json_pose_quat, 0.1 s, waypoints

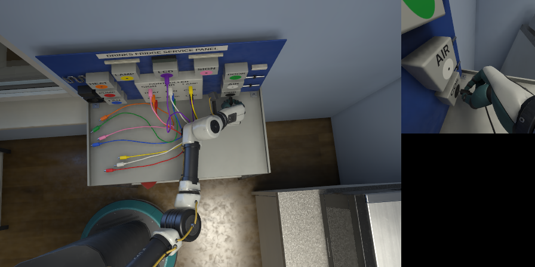R 467 -708 92, 59 -14 -79, -29 -95 -5, 1, tips 15 35 124, 16 57 126, 7 45 63, -10 43 56, -22 42 51. Base. Camera 185 -498 1270, 17 -5 -98, -30 -95 0
{"arm": {"position": [0.467, -0.708, 0.092], "rotation": [0.024, 0.935, -0.148, 0.321], "gripper": 0.001, "thumb": [0.015, 0.035, 0.124], "index": [0.016, 0.057, 0.126], "middle": [0.007, 0.045, 0.063], "ring": [-0.010, 0.043, 0.056], "little": [-0.022, 0.042, 0.051]}, "base": [0.000, 0.000, 0.000]}

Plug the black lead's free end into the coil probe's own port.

{"arm": {"position": [0.468, -0.708, 0.093], "rotation": [0.023, 0.935, -0.148, 0.323], "gripper": 0.000, "thumb": [0.018, 0.048, 0.120], "index": [0.018, 0.044, 0.121], "middle": [0.007, 0.045, 0.064], "ring": [-0.010, 0.043, 0.057]}, "base": [0.000, 0.000, 0.001]}
